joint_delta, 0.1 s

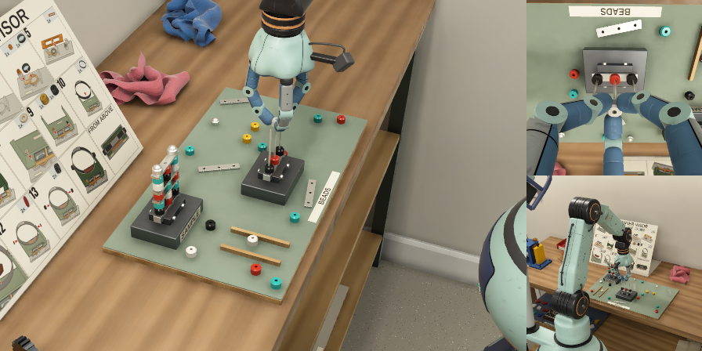R joints -1 14 115 0 44 -60, 413 4 134, -1 0 -100, 49 87 -1, 9, tips 0 -11 146, 9 6 146, -14 7 147. Torso joints 289. Base. Camera 112 955 815, 25 -74 -62, -94 -35 4

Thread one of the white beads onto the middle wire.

R500521509500470500491t500507497i491496495m512493493 B500500500
